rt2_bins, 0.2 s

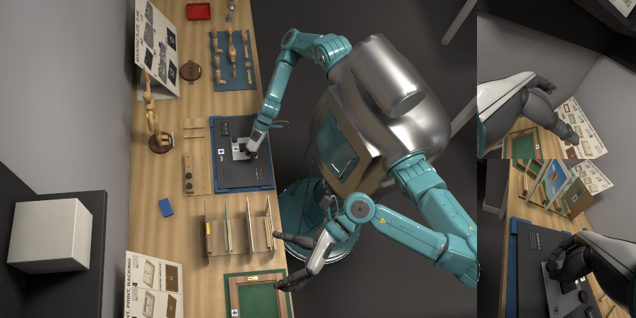R 311 -217 55, -1 -1 -100, 86 52 -1, 5, tips 7 32 124, 25 60 125, 6 45 69. L 510 310 608, 79 -37 -49, -37 -92 11, 96, tips 15 12 123, 21 -106 124, 4 -106 125. Base. Camera 705 472 1591, -19 -40 -90, -92 38 3

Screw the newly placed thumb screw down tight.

0 128 128 128 128 128 128 255 130 128 127 127 128 128 128 128 128 128 128 128 128 128 128 0 128 128 128 128 128 128 128 128 128 128 128 128
